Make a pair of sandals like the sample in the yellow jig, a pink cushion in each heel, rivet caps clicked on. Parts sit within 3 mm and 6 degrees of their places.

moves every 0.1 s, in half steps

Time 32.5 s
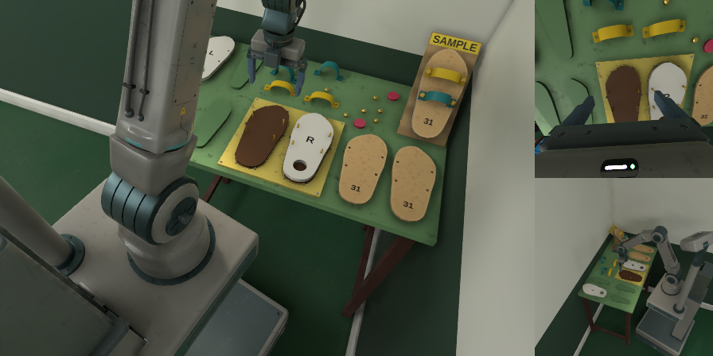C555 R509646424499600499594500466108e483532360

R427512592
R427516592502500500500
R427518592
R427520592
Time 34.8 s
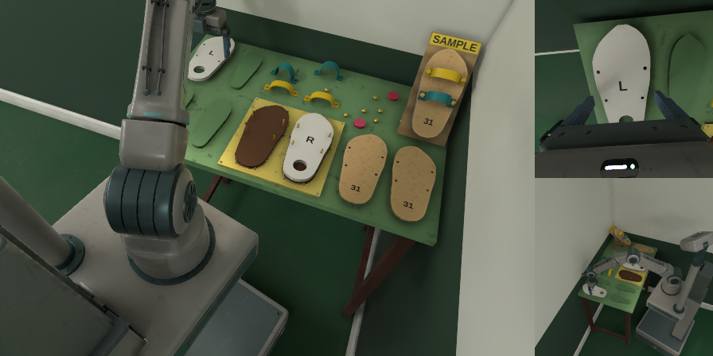C555 R463666483500600500594500466108e466568404

R500530500
R500532500
R500522500
hold
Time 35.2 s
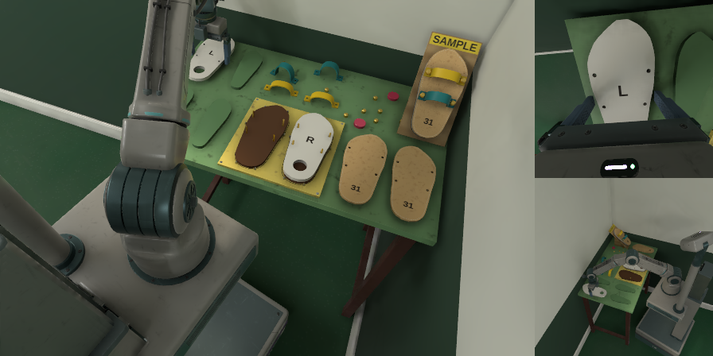C555 R463672484500600500594500466108e466571406

hold
R500498500500500500480
hold
hold
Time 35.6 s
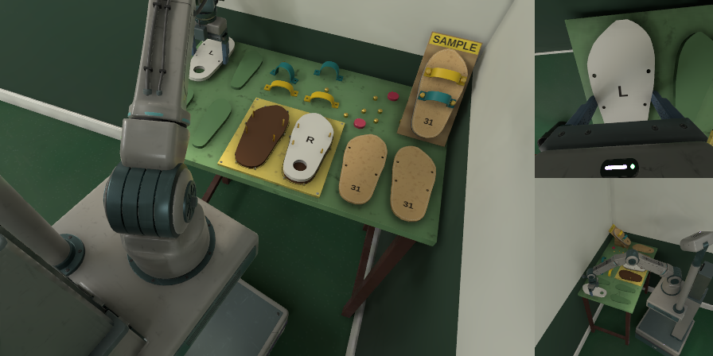C555 R463671484500600500594500466097e466571406

R500500498
hold
hold
hold
R504486494
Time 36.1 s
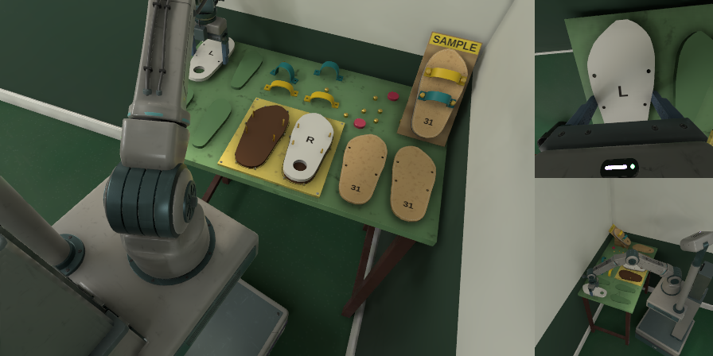C555 R463671483500600500594500466097e466571406

R510474482
R526468452
R542472420
R553476402
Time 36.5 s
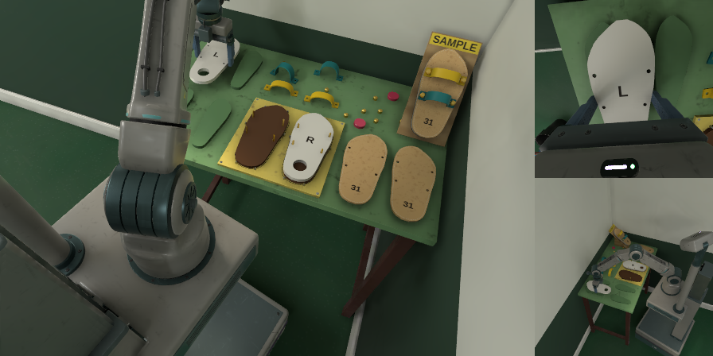C555 R469665472500600501594500466097e469561399

R553480398
R553484400
R553484400
R553486398
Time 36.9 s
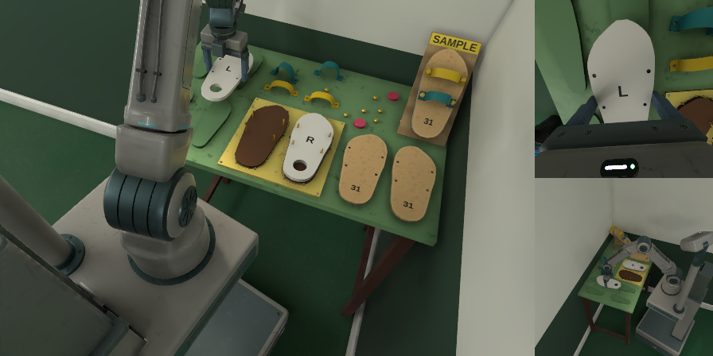C555 R480662451500600501594500466097e475547386

R553488398
R555490398
R555490398
R553492398
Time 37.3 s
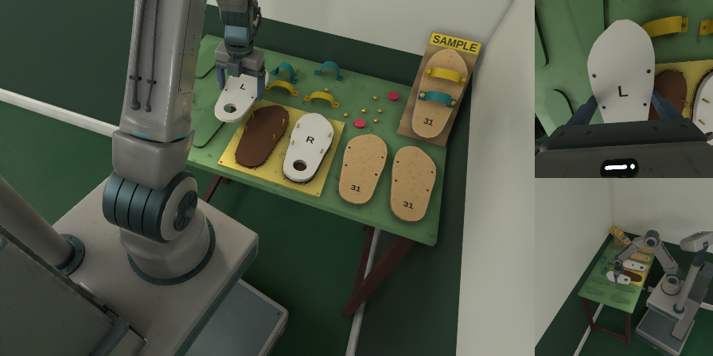C555 R491660430500600501594500466097e479538372

R553494398
R553496398
R551500404
R538506426500498500500
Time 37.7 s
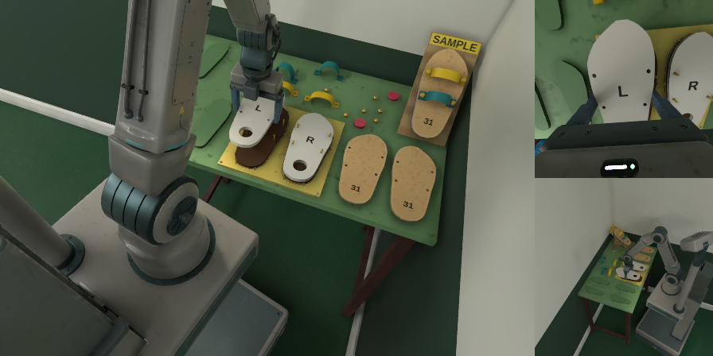C555 R501660409500600500594500466097e482532360

R524512452
R512510478
hold
hold
R500500500
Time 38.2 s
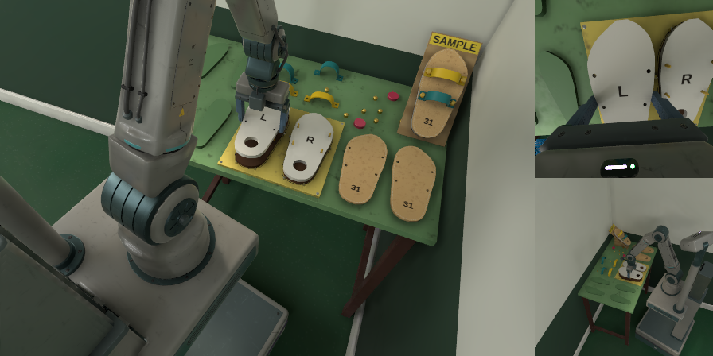C555 R503661405500600500594500467097e483531358

hold
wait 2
R500504502498500500500
R502510502
R502516502
